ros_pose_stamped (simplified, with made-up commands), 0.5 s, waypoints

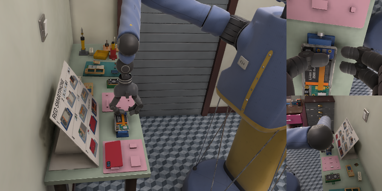R 660 -192 34, -6 2 -100, -98 18 6, 19, tips 0 -21 156, 15 20 160, -15 21 160. Camera 998 709 800, -35 -75 -56, -92 38 7
pose: {position: {x: 0.6602, y: -0.1923, z: 0.0344}, orientation: {x: 0.641, y: -0.767, z: -0.024, w: 0.016}}
gripper: {position: 0.0190}
thumb: {thumb_x: 0.0000, thumb_y: -0.0209, thumb_z: 0.1562}
index: {index_x: 0.0152, index_y: 0.0204, index_z: 0.1602}
middle: {middle_x: -0.0152, middle_y: 0.0209, middle_z: 0.1602}

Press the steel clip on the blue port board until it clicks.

pose: {position: {x: 0.6593, y: -0.1922, z: 0.0282}, orientation: {x: 0.641, y: -0.767, z: -0.025, w: 0.017}}
gripper: {position: 0.0226}
thumb: {thumb_x: 0.0000, thumb_y: -0.0249, thumb_z: 0.1623}
index: {index_x: 0.0152, index_y: 0.0202, index_z: 0.1601}
middle: {middle_x: -0.0152, middle_y: 0.0212, middle_z: 0.1602}
